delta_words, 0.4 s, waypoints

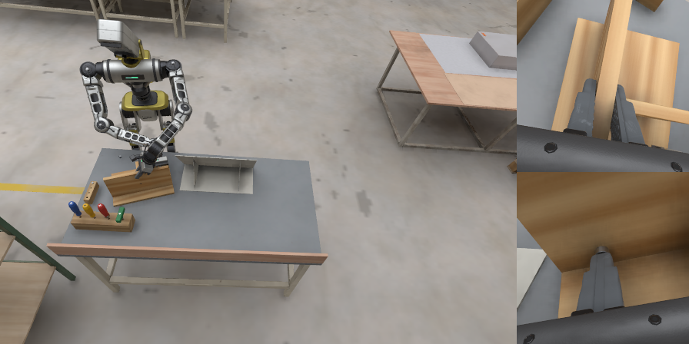R -417 1396 970, 30 42 -86, -94 -1 -33, 0. L -509 1280 907, -56 81 -20, -33 0 94, 16. Base. Camera 1437, 8 79 60, 100 -10 0

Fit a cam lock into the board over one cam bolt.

R right 6 down 2 near 17 tipaway 0 open 1 L down 17 away 2 ccw 1 close 15 B500500500
